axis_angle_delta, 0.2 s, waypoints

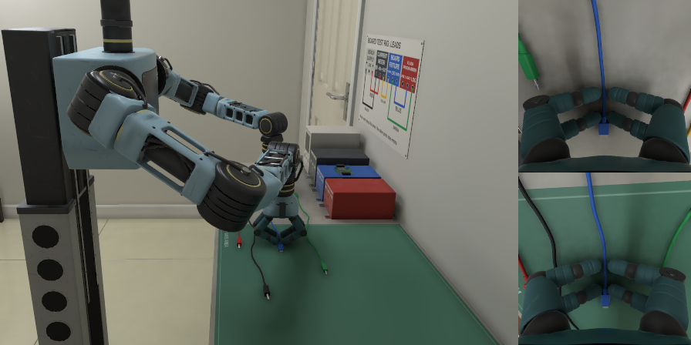R 414 -60 -8, 0 0 -100, 100 -4 0, 7, tips 19 -11 109, 19 12 109, -19 12 109, -19 -12 109. L 425 269 -8, 0 0 -100, -100 4 0, 8, tips 19 12 109, 19 -12 109, -19 -12 109, -19 12 109. Base. Camera 279 -1026 509, 8 94 -33, 100 -7 3

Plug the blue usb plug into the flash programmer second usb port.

right position: 0.0 0.0 -0.1; rotation: -0.80 0.60 -0.03 0.1; gripper: 0.0; thumb: 0.0 0.5 0.0; index: 0.0 -0.5 0.0; middle: 0.0 -0.5 0.0; ring: 0.0 0.5 0.0
left position: 0.0 0.0 -0.2; rotation: 0.63 0.78 0.06 0.1; gripper: 0.0; thumb: 0.0 -0.5 0.0; index: 0.0 0.5 0.0; middle: 0.0 0.5 0.0; ring: 0.0 -0.5 0.0
base: 0.0 0.0 0.0
